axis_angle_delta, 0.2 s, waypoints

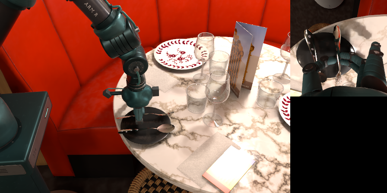R 488 70 21, 0 6 -100, 0 100 6, 8, tips 0 -15 126, 35 90 140, 12 11 131, -12 11 131, -35 89 140. Camera 513 -622 737, 0 74 -67, 100 -4 -5

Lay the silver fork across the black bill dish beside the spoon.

position: 0.0 0.0 -0.2; rotation: -0.37 0.87 0.31 0.2; gripper: 0.0; thumb: 0.0 0.2 -0.1; index: 0.0 -0.1 0.0; middle: 0.0 -0.4 -0.2; ring: 0.0 -0.5 -0.3; little: 0.0 -0.1 0.0
